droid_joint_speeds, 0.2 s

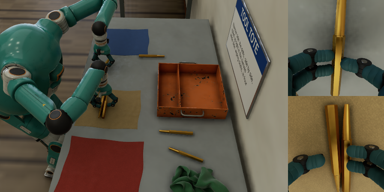R joints 108 66 -64 123 95 -94 -104, 429 -138 16, 0 -1 -100, -99 -10 0, 28, tips 0 -24 130, 12 22 131, -12 22 131. L joints 121 72 -76 137 -78 85 81, 358 139 32, 0 0 -100, 98 -19 0, 8, tips 0 15 131, 12 -11 131, -12 -11 131. Torso joints 337. Base. Camera 760 -1021 1022, -11 69 -71, 99 15 0

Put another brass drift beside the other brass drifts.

[0.04, 0.01, 0.03, -0.01, 0.06, -0.04, 0.00, 0.78, 0.000, 0.000, 0.000, 0.000, 0.000, 0.000, 0.000, 0.000, 0.000, 0.00, 0.00, 0.00, 0.00, 0.00, 0.00, 0.00, 1.00, 0.000, 0.000, 0.000, 0.000, 0.000, 0.000, 0.000, 0.000, 0.000, 0.000, 0.000, 0.000, 0.00]
